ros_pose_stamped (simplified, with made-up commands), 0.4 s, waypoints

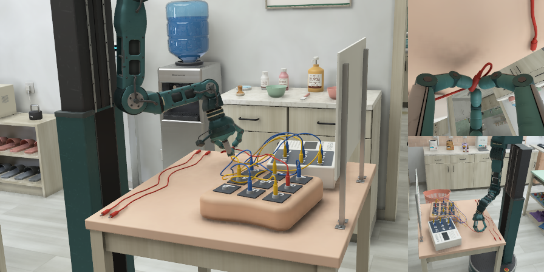R 279 252 47, 11 58 -80, -40 77 50, 12, tips 0 -16 137, 12 7 136, -12 7 136. Base. Camera 911 -1449 552, -39 89 -24, 92 39 -4
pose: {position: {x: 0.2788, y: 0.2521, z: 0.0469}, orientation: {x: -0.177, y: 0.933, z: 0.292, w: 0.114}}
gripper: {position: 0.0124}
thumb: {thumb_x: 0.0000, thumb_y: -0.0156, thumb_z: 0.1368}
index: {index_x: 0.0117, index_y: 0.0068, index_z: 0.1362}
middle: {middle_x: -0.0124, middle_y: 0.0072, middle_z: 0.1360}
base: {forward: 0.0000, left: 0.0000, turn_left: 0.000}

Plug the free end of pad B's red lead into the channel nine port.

pose: {position: {x: 0.2784, y: 0.2490, z: 0.0450}, orientation: {x: -0.380, y: 0.893, z: 0.223, w: 0.088}}
gripper: {position: 0.0000}
thumb: {thumb_x: 0.0000, thumb_y: -0.0123, thumb_z: 0.1349}
index: {index_x: 0.0077, index_y: 0.0048, index_z: 0.1331}
middle: {middle_x: -0.0084, middle_y: 0.0052, middle_z: 0.1329}
